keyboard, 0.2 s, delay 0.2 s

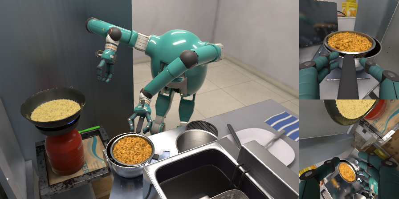R -227 570 1064, -24 80 -55, 34 60 73, 39, tips 0 -29 146, 12 28 147, -12 28 147. L -41 760 902, -15 30 -94, -99 -1 16, 45, tips 0 32 145, 12 -30 146, -12 -30 146. Camera 1641, 1 54 84, 100 -2 0

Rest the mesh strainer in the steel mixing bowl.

L> x10 thumb 0 -2 0 index 0 3 0 middle 0 3 0
